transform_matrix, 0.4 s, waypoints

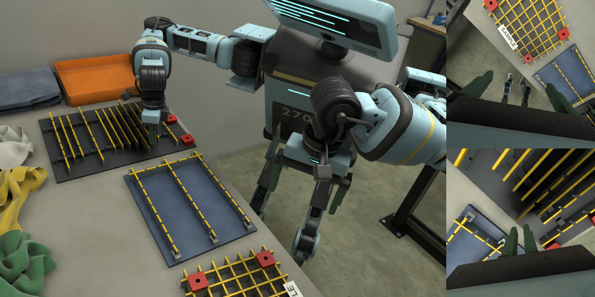R 334 -432 70, 1 -1 -100, -91 -41 0, 13. L 540 59 257, 0 0 -100, 0 -100 0, 110. Base. Camera 1065 76 730, -74 -28 -61, -42 90 10
right matrix: 0.411 -0.912 0.008 0.334 -0.912 -0.411 -0.005 -0.432 0.008 -0.005 -1.000 0.070; gripper: 0.013
left matrix: 1.000 0.000 0.000 0.540 0.000 -1.000 -0.001 0.059 0.000 0.001 -1.000 0.257; gripper: 0.110
base: 0.000 0.000 0.000

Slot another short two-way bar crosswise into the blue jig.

right matrix: -0.030 -1.000 0.007 0.274 -1.000 0.030 -0.006 -0.492 0.006 -0.007 -1.000 0.070
left matrix: 1.000 0.000 0.000 0.540 0.000 -1.000 0.000 0.059 0.000 0.000 -1.000 0.257
